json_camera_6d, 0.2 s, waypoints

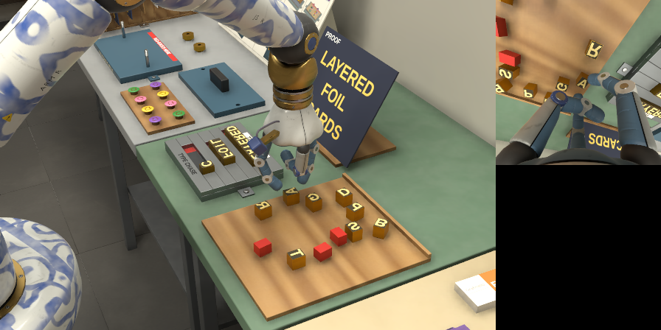R 73 29 1129, 4 84 54, -36 -50 79, 36, tips 0 28 103, 22 13 147, -21 12 147. Base. Camera 689, -4 -84 -54
{"arm": {"position": [0.073, 0.029, 1.129], "rotation": [-0.931, 0.228, -0.285, -0.362, -0.496, 0.789], "gripper": 0.036, "thumb": [0.000, 0.028, 0.103], "index": [0.022, 0.013, 0.147], "middle": [-0.021, 0.012, 0.147]}, "base": [0.000, 0.000, 0.000]}

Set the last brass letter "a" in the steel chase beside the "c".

{"arm": {"position": [0.075, 0.038, 1.134], "rotation": [-0.934, 0.223, -0.278, -0.354, -0.498, 0.792], "gripper": 0.036, "thumb": [0.000, 0.028, 0.102], "index": [0.022, 0.013, 0.147], "middle": [-0.022, 0.012, 0.147]}, "base": [0.000, 0.000, 0.000]}
